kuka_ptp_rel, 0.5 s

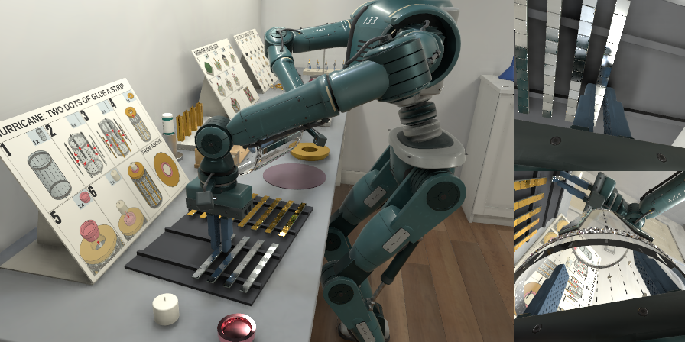R joints 85 -9 -121 100 -31 -58 -5, 369 266 157, 50 87 -1, -55 32 77, 82. L joints 99 72 -123 79 -82 67 -104, 440 512 26, 0 0 -100, 94 -33 0, 12. Torso joints 369. Base. Camera 332 1167 459, 6 -92 -40, -100 -6 0

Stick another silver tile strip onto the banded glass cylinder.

R: GRIP(110.0)
L: PTP_REL {A1 4.69, A2 2.31, A3 2.08, A4 3.28, A5 -1.54, A6 6.39, A7 1.22}
L: GRIP(7.4)
